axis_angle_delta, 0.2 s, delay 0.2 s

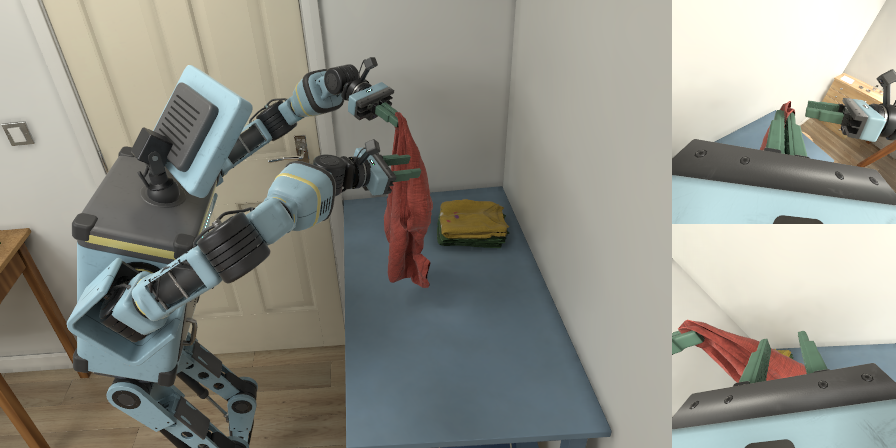R 647 35 504, 87 44 -23, 38 -89 -25, 40. L 633 166 558, 61 -74 -28, -77 -64 0, 3. Base. Camera 556 -1100 1157, -7 82 -57, 99 1 -11

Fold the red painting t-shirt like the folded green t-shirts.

right position: -0.3 -0.3 -0.1; rotation: -0.13 0.97 0.20 0.1
left position: 0.0 0.0 0.1; rotation: -0.08 -0.12 -0.99 0.3; gripper: 0.0
base: 0.0 0.0 0.0
